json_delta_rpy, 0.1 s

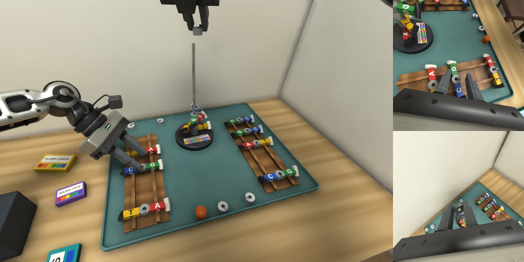R 575 -117 343, 58 -29 -76, -45 -89 0, 23. L 446 67 73, -24 -60 -77, -93 37 0, 34. Base. Head -12 42. Camera 122 -17 430, 73 -16 -66, -21 -98 0

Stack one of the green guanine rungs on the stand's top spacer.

{"right": {"position": {"x": -4.2, "y": 4.0, "z": 0.0}, "grip": 0.00}, "left": {"position": {"x": 1.1, "y": 0.0, "z": -6.2}}}
